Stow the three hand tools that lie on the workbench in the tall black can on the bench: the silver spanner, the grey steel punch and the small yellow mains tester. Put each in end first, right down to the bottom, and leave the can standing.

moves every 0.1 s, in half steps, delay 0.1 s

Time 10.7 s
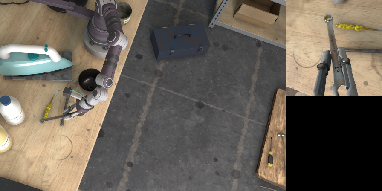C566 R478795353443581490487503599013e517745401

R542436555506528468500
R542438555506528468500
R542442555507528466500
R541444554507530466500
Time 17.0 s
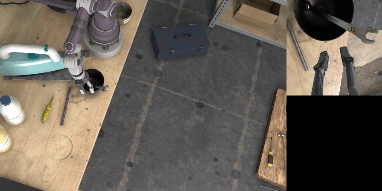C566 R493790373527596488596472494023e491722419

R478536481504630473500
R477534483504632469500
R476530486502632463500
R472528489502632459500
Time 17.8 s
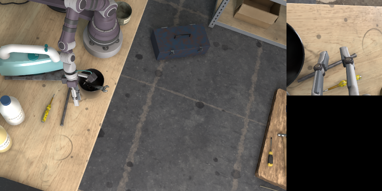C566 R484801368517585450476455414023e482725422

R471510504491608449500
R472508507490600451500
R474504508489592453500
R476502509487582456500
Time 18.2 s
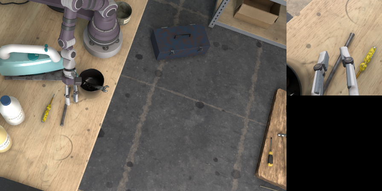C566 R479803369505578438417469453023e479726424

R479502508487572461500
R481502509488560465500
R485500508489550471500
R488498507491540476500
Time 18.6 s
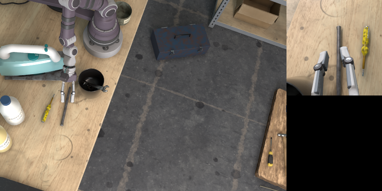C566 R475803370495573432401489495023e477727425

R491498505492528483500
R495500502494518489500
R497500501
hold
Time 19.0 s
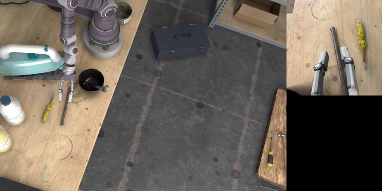C566 R473803371491571430401500513023e476727426

hold
R499518493500498500514
R500538487
R500550482
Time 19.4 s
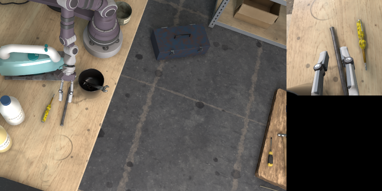C566 R473805370491571430401501513023e475728426

R501552485
R500544491
R500534496
R499526497
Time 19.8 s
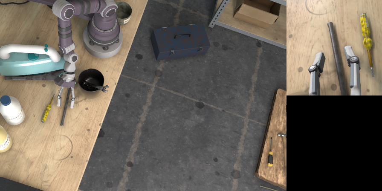C566 R473814368492571430401501512037e472737422

R501520498
R500512500
hold
hold
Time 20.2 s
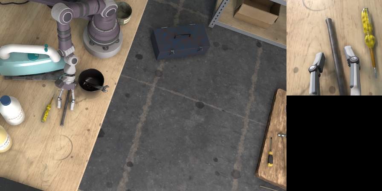C566 R473817368492571430401500512037e471740420

R500500500502500501464
hold
hold
hold
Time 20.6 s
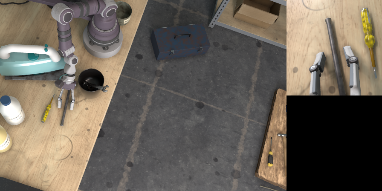C566 R473817368491571430401500512031e471740420

hold
hold
hold
hold
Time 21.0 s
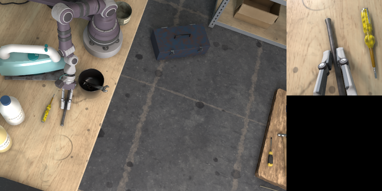C566 R473817368491571430401500512010e471740420

hold
hold
R502480501504496502500
R506458505508494502500
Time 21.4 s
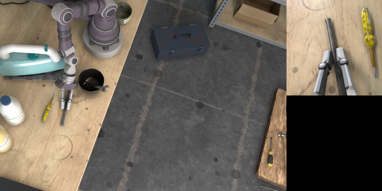C566 R473817368491571430401500512009e471740420

R512438512518488504500
R517432519526482506500
R522428528532478506500
R529426533534476507500
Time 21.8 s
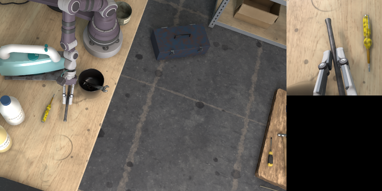C566 R476806370495579439400496503009e477729423

R532428539536476508500
R538430542536478508500
R540432546535478505500
R540436547535478505500
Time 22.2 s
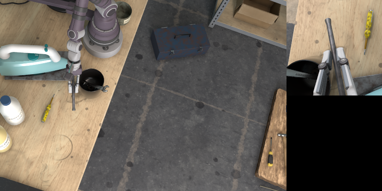C566 R482793377498590456401492488009e489717429

R540440546535476505500
R539446545537476506500
R538452542537476506500
R535460539535476505500
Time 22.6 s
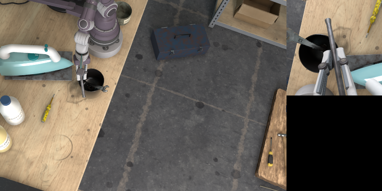C566 R489783386499597477404493473009e499712435

R530468534534476507500
R526478530534476507500
R518488522535476505500
R515498516533478505500
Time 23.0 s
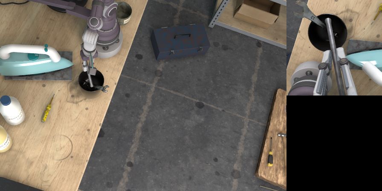C566 R494777392496600498410496458009e503711437

R509502509522484504500
R505502504512492503500
hold
hold
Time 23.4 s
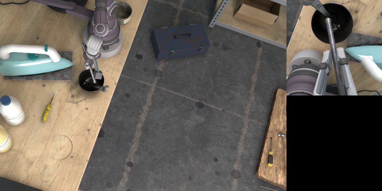C566 R495777393494599510414500450009e501713432

hold
R504520502502484501500
R507542503502470501500
R510562502502466501500
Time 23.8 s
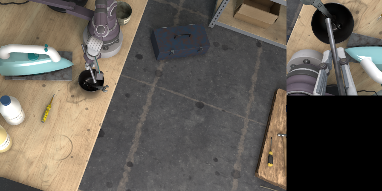C566 R495779393493599511416500445009e501713431

R511570501502472501500
R511572501
R509566500500492500500
R507552499
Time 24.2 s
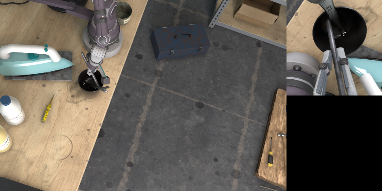C566 R497792394490599511426500433009e499715426

R505538498
R503528499
R503522499
R503514499
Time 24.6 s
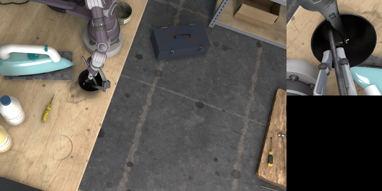C566 R498799394491599510426500432009e497718421

hold
hold
hold
R500500500500500500510
R500500500500500500509
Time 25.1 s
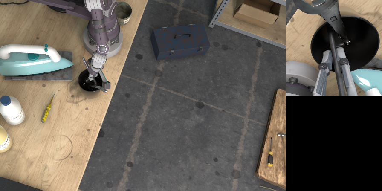C566 R498801393491599510426500432009e497719420

hold
hold
hold
hold
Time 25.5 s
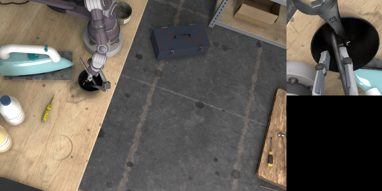C566 R498801393491599510426500432018e497719420

hold
hold
R493476497500502500500
R485454491496504498500
R474450485488514497500
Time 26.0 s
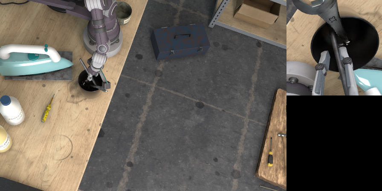C566 R498800393491599510426500433018e497719420

R467460480480524495500
R458474476476532495500
R454482472474534494500
R446492468474534494500
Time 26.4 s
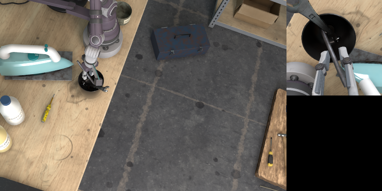C566 R493792390494600501418496442018e497715426

R443498466474532494518
R439504465474532494500
R437508464474534494500
R436512463472534494500
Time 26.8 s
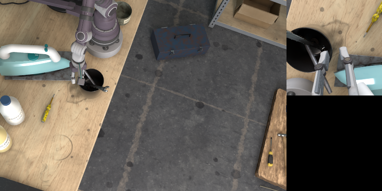C566 R483791384497599486408491462023e493716428

R437516464472534494500
R439520465472532494500e455524497
R441524466474532494500e455528497
R445526467474534494500
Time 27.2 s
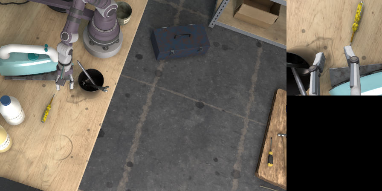C566 R471794377496595470402491483036e486719427

R450526470473534496500
R458526476473534496500
R466526479474532494500
R474526485472534494500
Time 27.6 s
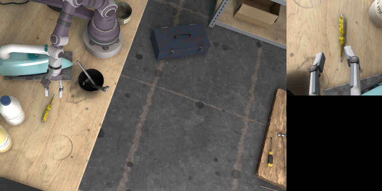C566 R462798372492590456400494505036e479725426

R483524490474532494500
R491516496482522496500
R497508496
hold
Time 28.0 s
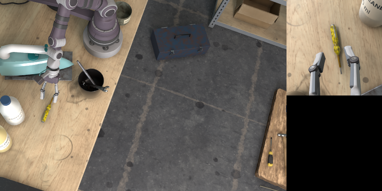C566 R458802370486582445403500525036e475728427

hold
hold
R501520503504502500500
R502538505510502498500
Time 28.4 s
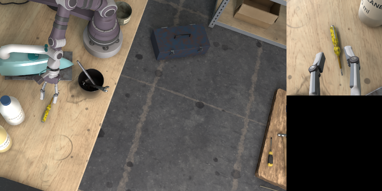C566 R458803370486582445403500526036e474729427

R502552505512502497500
R502552505512502497500
R501544503510502498500
R501532503
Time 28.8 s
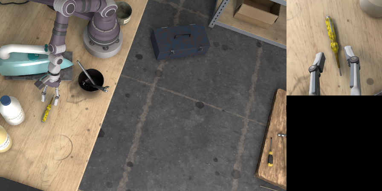C566 R459812370486586451404500527036e473733423

R499524502
R500520500
hold
hold
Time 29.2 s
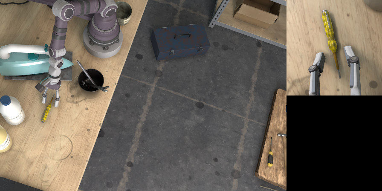C566 R459816371486587452404500527036e472737421

hold
R500500500500500500464
hold
hold
hold
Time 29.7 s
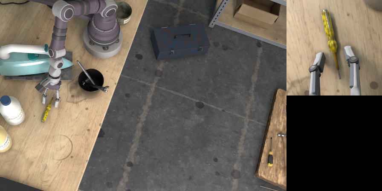C566 R459817371486587452404500527033e472737421

hold
hold
hold
hold
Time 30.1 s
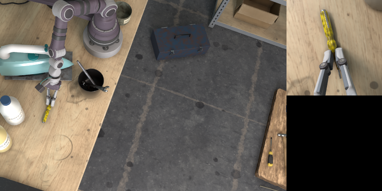C566 R459817371486587452404500527003e472737421

hold
hold
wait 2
R504480502504496502500
R506460505506490505500
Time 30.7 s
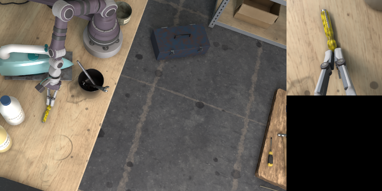C566 R459817371486587452404500527003e472737421

R512448508515482511500
R517446510522474515500
R523446513525470516500
R528446515525468516500
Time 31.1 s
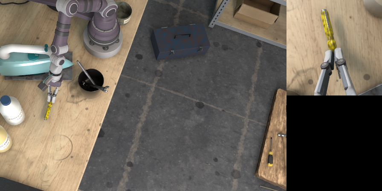C566 R460809372485589458402492518003e476730422

R531446519526468519500
R534448521526468519500
R538448522526470519500
R540448523525470516500
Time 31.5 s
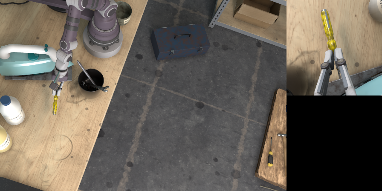C566 R466799375482594469402480496003e484723423

R544450525527468517500
R544452525527468517500
R544454525527468517500
R544456525527468517500
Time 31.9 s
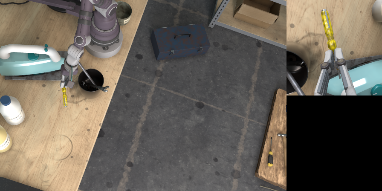C566 R473790379476595481408472473003e493717425

R544458525527468517500
R542462524526468519500
R540466523525470518500
R538470522525470516500
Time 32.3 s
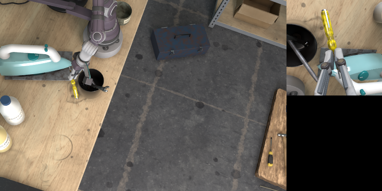C566 R481782384468594491419468450003e500714428

R535476519527468517500
R530480516527468517500
R524486514526468519500
R521490512526470519500
